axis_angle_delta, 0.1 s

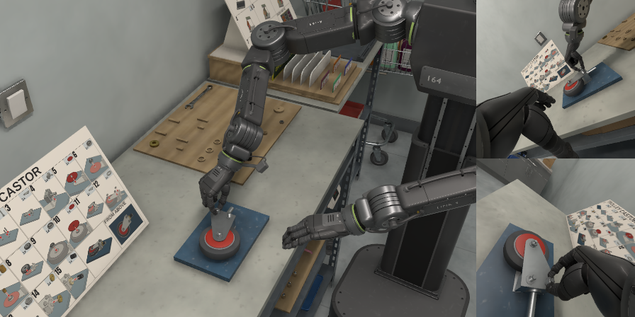R 556 -429 70, 0 0 -100, 94 -35 0, 1, tips 11 29 105, 18 48 105, 6 38 59, -8 34 53, -18 34 47. L 588 -168 116, 12 -27 -96, -41 87 -29, 81, tips 13 10 103, 18 -89 104, 3 -90 105, -11 -90 102, -24 -88 86. Base. Camera 1316 101 938, -68 -41 -61, -52 85 0

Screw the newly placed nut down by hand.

right position: 0.0 0.0 0.0; gripper: 0.0; thumb: -0.3 0.2 -0.2; index: 0.2 -0.1 -0.2; middle: 0.0 0.0 0.0; ring: 0.0 0.0 0.0; little: 0.0 0.0 0.0
left position: 0.0 0.0 0.0
base: 0.0 0.0 0.0
